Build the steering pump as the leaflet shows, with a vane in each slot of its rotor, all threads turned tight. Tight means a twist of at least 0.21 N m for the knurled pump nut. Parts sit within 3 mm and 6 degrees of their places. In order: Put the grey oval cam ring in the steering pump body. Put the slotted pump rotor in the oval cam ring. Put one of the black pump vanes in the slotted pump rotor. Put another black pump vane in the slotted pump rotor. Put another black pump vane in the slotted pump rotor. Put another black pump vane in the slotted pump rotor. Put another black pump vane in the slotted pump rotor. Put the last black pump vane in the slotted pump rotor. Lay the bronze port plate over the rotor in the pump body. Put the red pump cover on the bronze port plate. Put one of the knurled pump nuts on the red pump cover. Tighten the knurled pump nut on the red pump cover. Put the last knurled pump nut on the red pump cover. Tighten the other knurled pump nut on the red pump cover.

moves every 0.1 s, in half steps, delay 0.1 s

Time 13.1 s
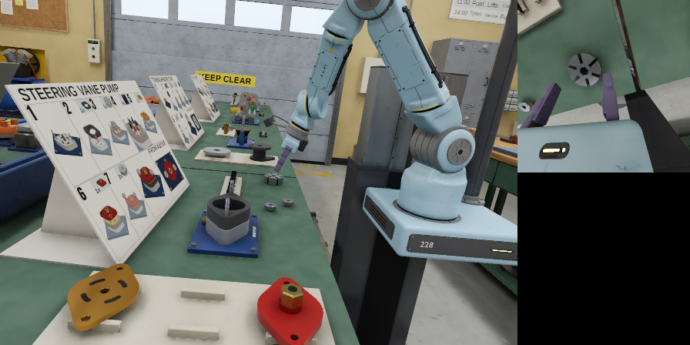C516 R522565501463593506515500599069e557452454

R484524497
R490522498
R495516498
R501508498
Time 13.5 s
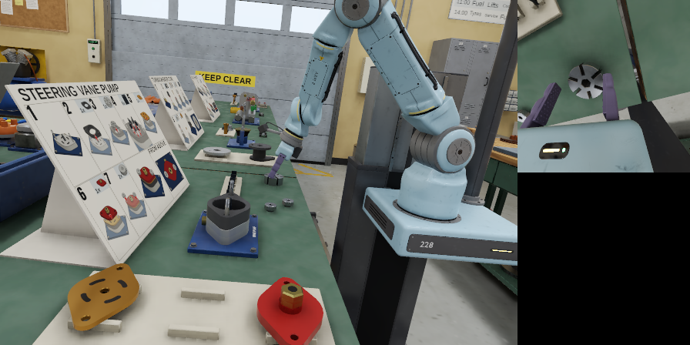C516 R519570501463593506515500599069e552457453

hold
hold
R500500500500498500460
R498500499500498500460
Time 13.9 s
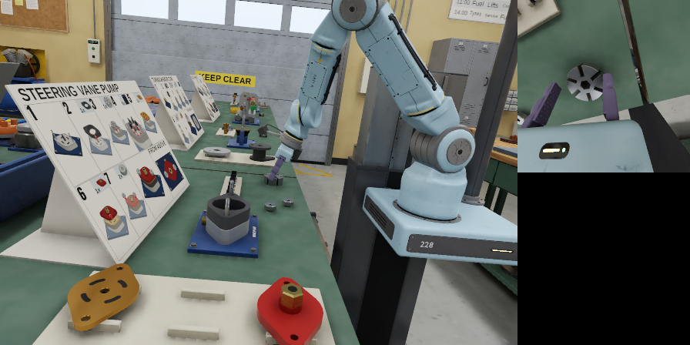C516 R519570501463593506515500599069e552457453

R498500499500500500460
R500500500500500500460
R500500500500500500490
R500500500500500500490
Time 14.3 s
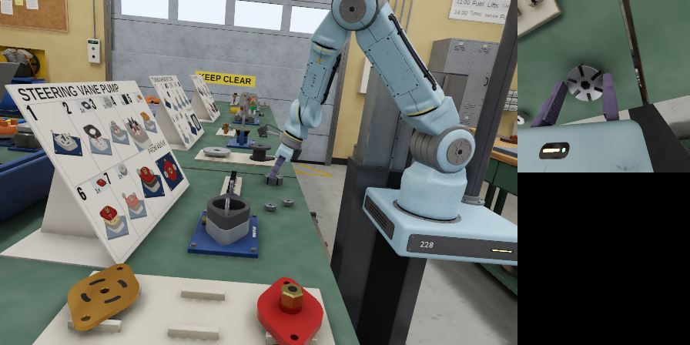C516 R519570500463593506514500599057e552457453

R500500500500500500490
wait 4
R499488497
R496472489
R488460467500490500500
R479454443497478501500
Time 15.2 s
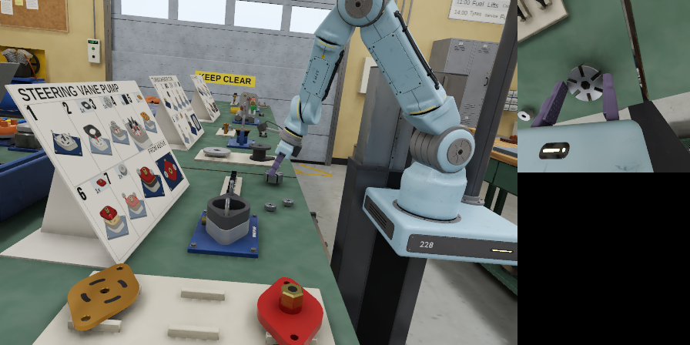C516 R518565497463593504511500599057e557453451

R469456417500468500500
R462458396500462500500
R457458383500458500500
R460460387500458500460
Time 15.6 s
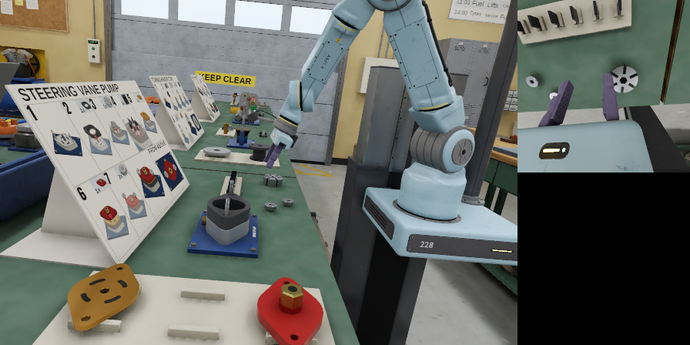C516 R511557479462593495487500599047e565447446

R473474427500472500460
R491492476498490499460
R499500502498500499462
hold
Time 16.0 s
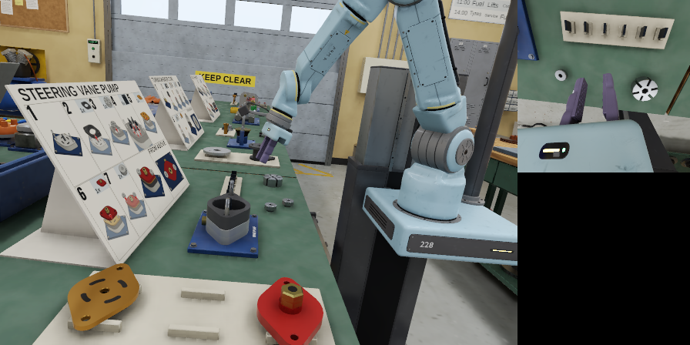C516 R507552467464593489471500596018e570446440

hold
hold
R505502513500504500500
R514506528500510500500
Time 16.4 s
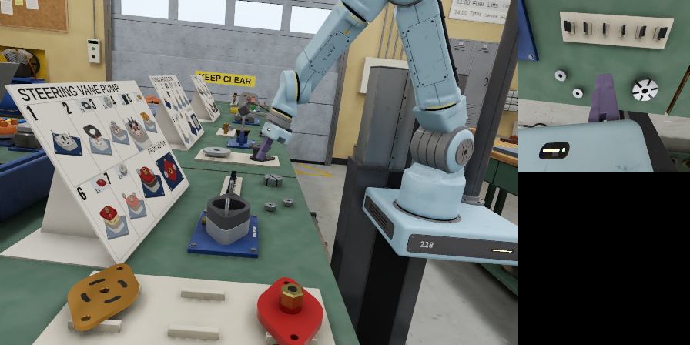C516 R507552467464593489472500596000e570446440

R525512552500520500500
R534516572500528500540
R539522585500532500540
R542528588500534500540
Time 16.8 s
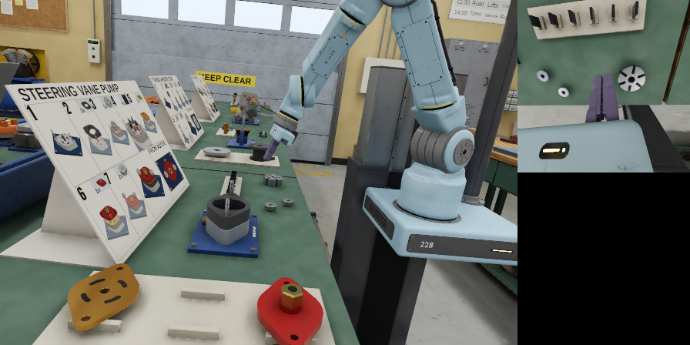C516 R513555479463593495488500599006e569446444

R541532586500534500540
R535532570500528500540
R523530547502518501529
R513522525502508501500
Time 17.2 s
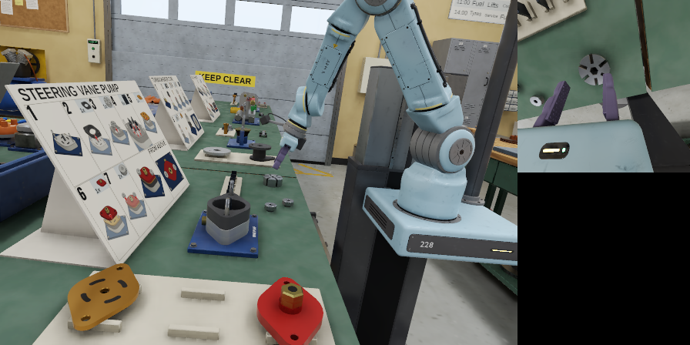C516 R521563497462593504512500599067e560450452

R505512509
R501504503
hold
hold
R492510499
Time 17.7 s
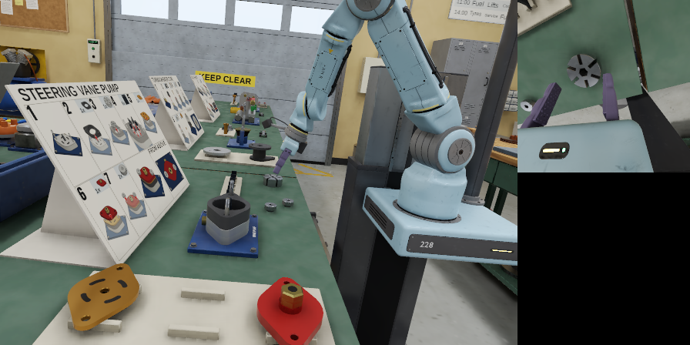C516 R522564498462592505513500599068e559451452

R486518498
R485524495
R486522496
R491520496
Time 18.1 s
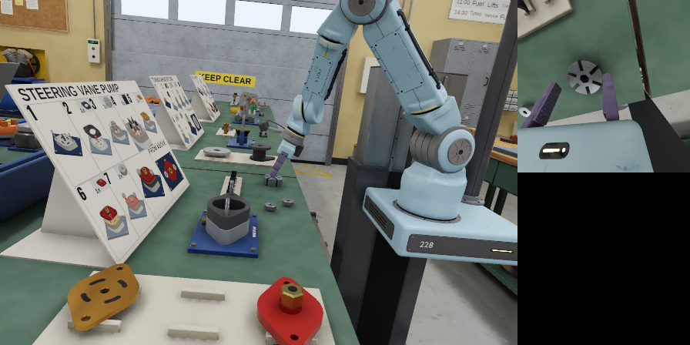C516 R519568498462592505513500599068e553455451

R496516498
R501508498
hold
hold
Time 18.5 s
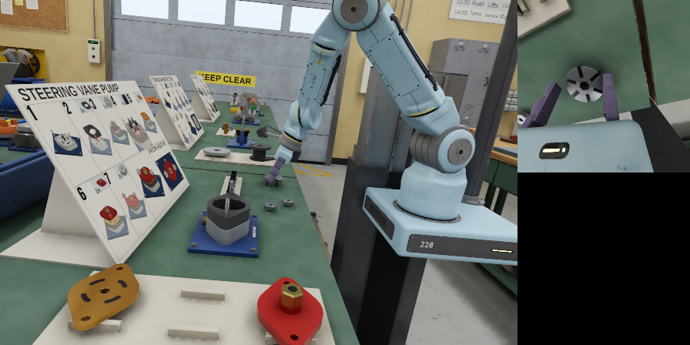C516 R518571497462592505513500599068e551457451

R500500500498500499460
R500500500498500499460
R500500500500500500460
R500500500500500500460
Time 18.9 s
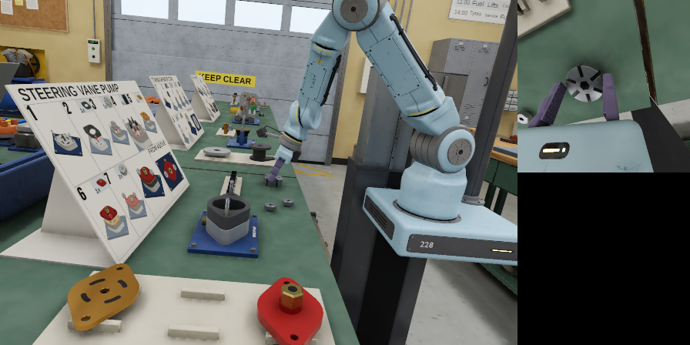C516 R518571497463593504513500599057e551457451

R500500500500500500490
R500500500500500500490
R500500500500500500490
hold
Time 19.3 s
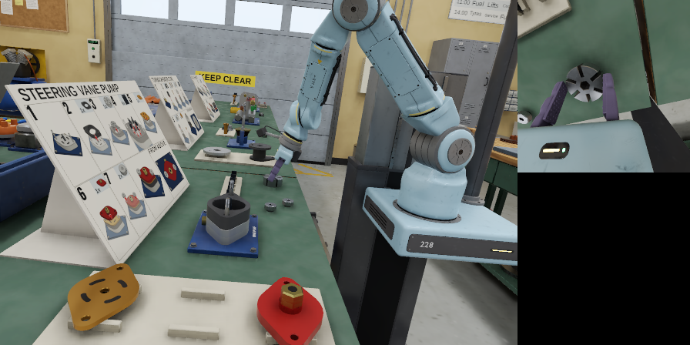C516 R518571497463593504513500599057e551457451

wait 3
R499488497
R496474489
R488462468500490500500
R478456445500478500500
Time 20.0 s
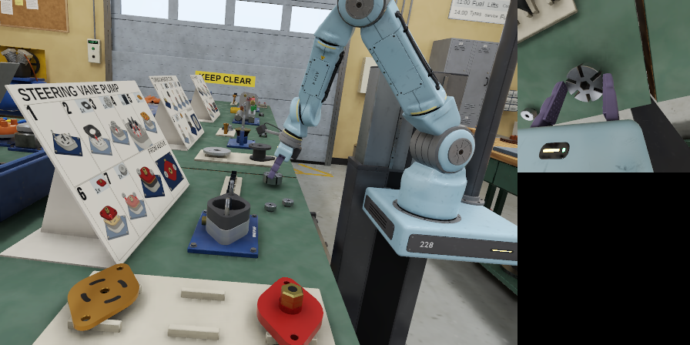C516 R517566494463593504510500600057e556453449

R468454418500468500500
R463454399497462501500
R459456388497458501500
R458456386500458500500
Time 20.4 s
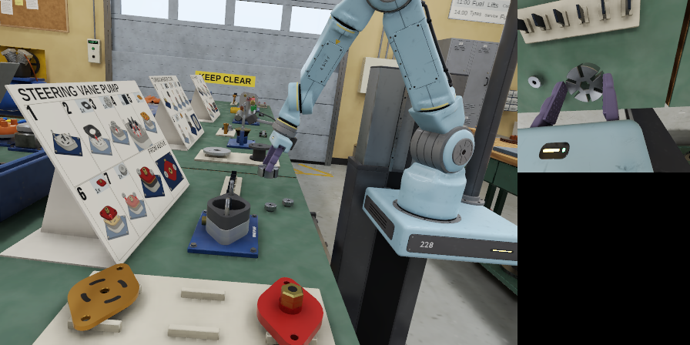C516 R510557473463593493482500598057e567447443

R457458383500456500500
R459462384498456499500
R457466383497456501500
R458470381497456501500
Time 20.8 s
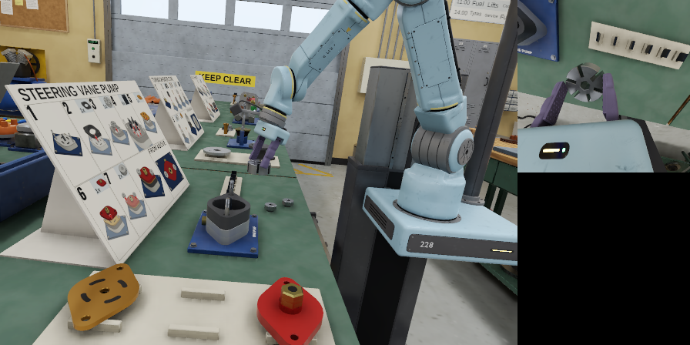C516 R500549448467593481450500587057e572446434

R460476382500456500500
R458480381500456500500e486518472
R460484382498456499500
R461486394498458499500
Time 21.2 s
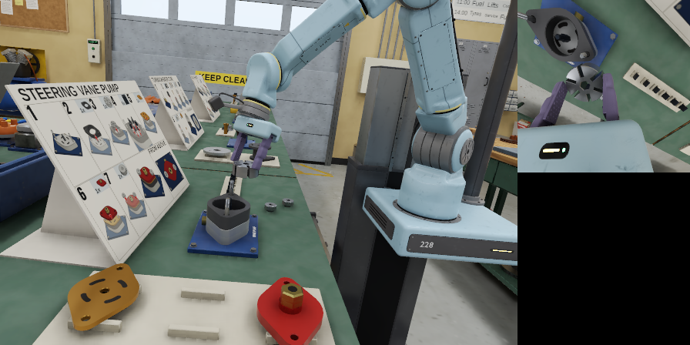C516 R492545425474593473427500569057e570449428

R469498412497464501500
R478510431497474501500
R487516464498486499500
R495520487
